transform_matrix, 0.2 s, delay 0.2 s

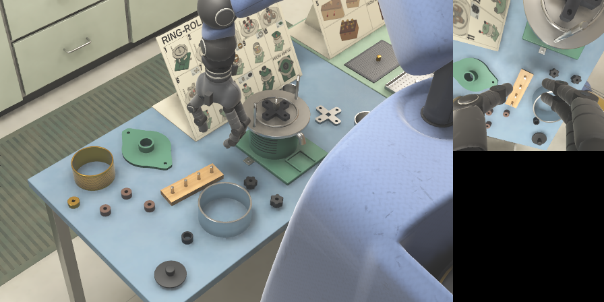R 712 -136 156, 0 0 -100, -92 -40 0, 55, tips 0 -42 177, 15 35 178, -15 36 178. Base. Camera -312 582 1360, 57 -41 -71, -58 -82 1
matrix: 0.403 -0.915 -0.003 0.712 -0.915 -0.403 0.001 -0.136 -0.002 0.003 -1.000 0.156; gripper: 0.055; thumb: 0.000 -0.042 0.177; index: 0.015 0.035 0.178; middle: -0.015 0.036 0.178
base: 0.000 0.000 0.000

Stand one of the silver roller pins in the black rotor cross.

matrix: 0.269 -0.963 -0.005 0.712 -0.963 -0.269 0.003 -0.084 -0.005 0.004 -1.000 0.135; gripper: 0.045; thumb: 0.000 -0.033 0.175; index: 0.015 0.030 0.177; middle: -0.015 0.031 0.177
